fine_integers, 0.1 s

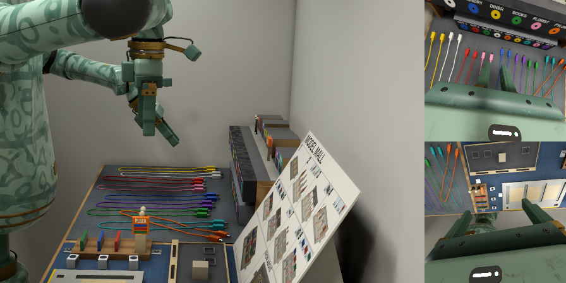R 324 -177 299, 0 0 -100, 0 -100 0, 110. L 443 319 148, 64 -10 -76, -16 -99 -1, 22. Base. Camera 222 -1349 539, 19 96 -23, 98 -18 3
32444,-17680,29888,-31412,-8,30,11000,44282,31941,14841,28972,-2454,10588,2234,0,0,0

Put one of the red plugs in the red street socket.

32439,-17669,29894,-31412,-5,22,11000,44826,32694,14199,28974,-2441,10578,2234,-7,-15,-4
